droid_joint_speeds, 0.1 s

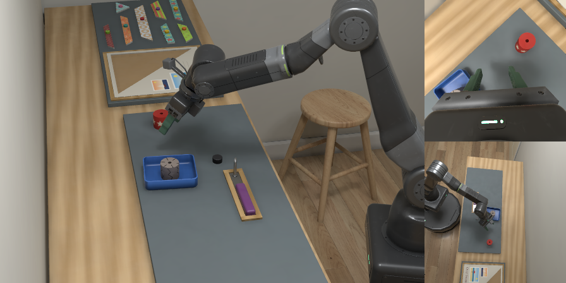R joints 2 37 74 -12 42 -156, 701 -122 96, 46 -16 -88, -33 -94 0, 60. Torso joints 349. Camera 406 1425 1047, 10 -84 -54, -99 -13 1

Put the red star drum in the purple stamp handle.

[0.32, 0.21, -0.27, 0.09, -0.02, -0.18, 0.46, 0.000]
